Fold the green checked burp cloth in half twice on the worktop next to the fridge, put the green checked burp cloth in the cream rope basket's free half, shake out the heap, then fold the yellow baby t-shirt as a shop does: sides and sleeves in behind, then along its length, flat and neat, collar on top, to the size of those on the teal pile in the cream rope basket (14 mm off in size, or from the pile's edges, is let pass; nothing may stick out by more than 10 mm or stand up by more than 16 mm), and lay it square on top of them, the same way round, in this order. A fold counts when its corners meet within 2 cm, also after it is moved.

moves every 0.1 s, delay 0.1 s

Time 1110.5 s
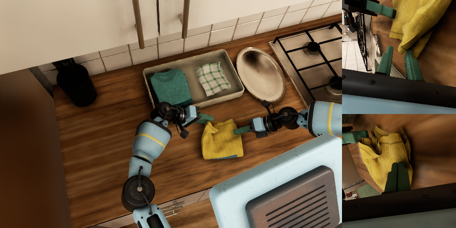C565 R565755345423564499562575522000e663676315 L541749357588546508453588501024e475712278

R500501500 L498495503
L497494503
L497492503
L496491502
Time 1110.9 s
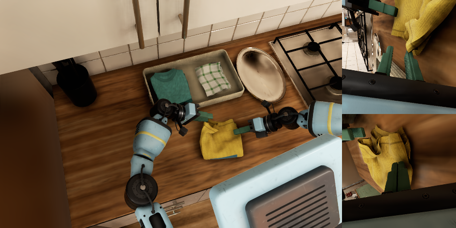C565 R565755345423564499562575522000e663676315 L541747358588546507453588501024e477712279

L496492501
L497494500
L498495500
L499497500
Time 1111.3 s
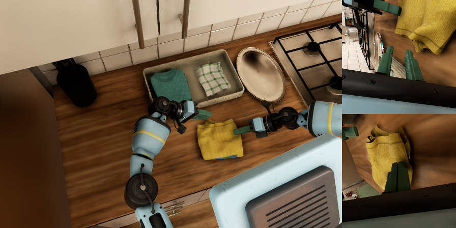C565 R565755345423564499562575522000e663676315 L539744359588546507453588501024e477710279

hold
L500500500
hold
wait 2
R501494501502499500500 L499501499500500504503e501490501
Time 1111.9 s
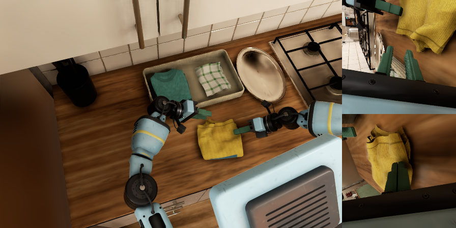C565 R565755345423564499562575522000e663676315 L539743359588546507453588501024e477710279

R502486501506497501500 L498503497500500509507e500483499
R503483501510494502500 L499502496499500511500
R504483501512492501500 L499502496499500512500
R505487503513491500500 L499501498499500510500
